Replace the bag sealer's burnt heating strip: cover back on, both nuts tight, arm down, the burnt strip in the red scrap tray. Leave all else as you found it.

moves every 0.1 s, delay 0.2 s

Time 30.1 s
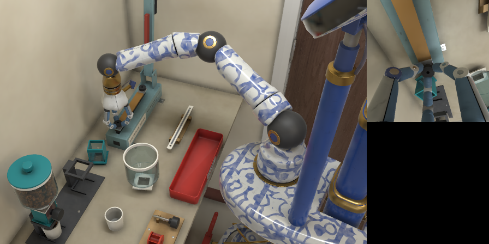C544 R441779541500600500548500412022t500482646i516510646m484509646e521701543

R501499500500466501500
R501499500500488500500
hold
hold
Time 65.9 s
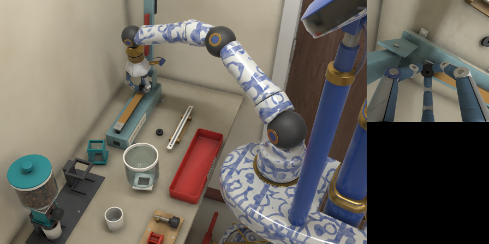C544 R459780590505599512470513406022t500480646i517509645m484509646e529702550

R501499500500500500500
hold
hold
Rt500511495i490492496m513493494
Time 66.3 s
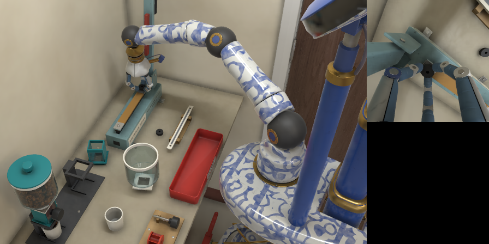C544 R459780590505599512479513403022t500481646i517509645m485509646e529702550

R501498500501501500500t500504498i497497498m505498498
R500494499501505500500t500499500i501500500m499500500
R500491497501513501500t500499500i501501500m499501500
R499490496502531504500t500498500i501501500m499501500
R499493496503548506500t500498500i502502500m498501500
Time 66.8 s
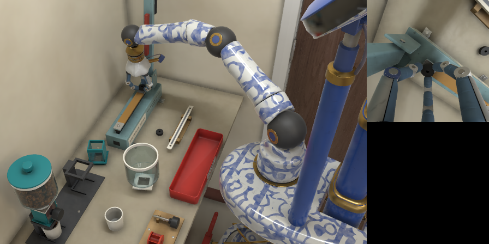C544 R459778590505599513474514404025t500479647i518509646m483510647e529702550

R498498497503555507500t500495500i504503501m495503500e497494495
R499499499503556507500
R501500500503556507500i503502501m496502500
R500500500503556507500
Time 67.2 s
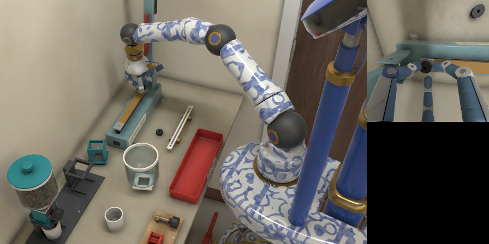C544 R458776589505599513417511445031t500476647i520511646m481512646e528698548

R500499500502556507500i501501500
R500499500502556507500e497497495
R500500500503556507500
R500500500503557507500
